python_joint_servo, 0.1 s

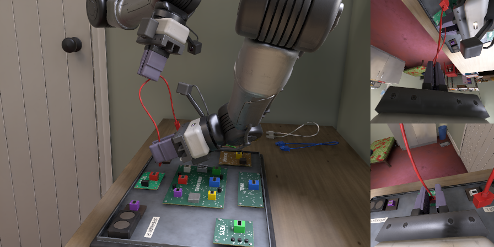R joints -28 6 -38 80 59 -70 59, -44 58 90, -56 73 -40, 79 61 1, 16. L joints 5 31 -97 132 27 -99 -85, -46 86 247, -43 4 -90, -11 -99 0, 1. Torso joints 614. Base. Camera -476 -478 344, 66 70 -27, 73 -68 1
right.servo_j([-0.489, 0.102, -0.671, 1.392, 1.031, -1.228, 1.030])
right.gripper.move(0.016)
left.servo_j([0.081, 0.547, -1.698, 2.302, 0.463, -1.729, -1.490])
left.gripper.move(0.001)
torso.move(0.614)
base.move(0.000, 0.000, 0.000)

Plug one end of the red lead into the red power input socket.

right.servo_j([-0.494, 0.100, -0.671, 1.366, 1.035, -1.212, 1.005])
right.gripper.move(0.000)
left.servo_j([0.057, 0.572, -1.786, 2.272, 0.233, -1.671, -1.471])
left.gripper.move(0.000)
